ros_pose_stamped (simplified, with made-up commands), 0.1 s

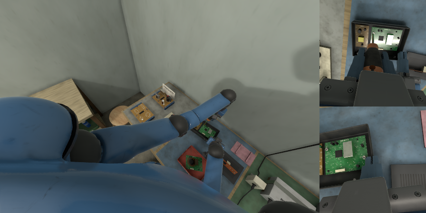R 445 -290 846, 62 -27 -74, -40 -92 0, 2. L 547 -208 970, 0 0 -100, -47 -88 0, 33. Base. Camera 99 21 1622, 54 17 -83, 30 -95 0
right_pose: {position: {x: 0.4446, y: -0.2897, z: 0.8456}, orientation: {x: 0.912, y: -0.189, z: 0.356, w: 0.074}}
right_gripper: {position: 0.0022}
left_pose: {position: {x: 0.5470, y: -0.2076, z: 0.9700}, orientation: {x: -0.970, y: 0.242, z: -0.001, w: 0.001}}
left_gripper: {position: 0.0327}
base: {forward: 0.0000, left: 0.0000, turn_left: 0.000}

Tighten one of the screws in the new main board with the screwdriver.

right_pose: {position: {x: 0.4443, y: -0.2896, z: 0.8455}, orientation: {x: 0.913, y: -0.189, z: 0.354, w: 0.073}}
right_gripper: {position: 0.0000}
left_pose: {position: {x: 0.5457, y: -0.2086, z: 0.9701}, orientation: {x: -1.000, y: 0.003, z: 0.000, w: 0.001}}
left_gripper: {position: 0.0230}
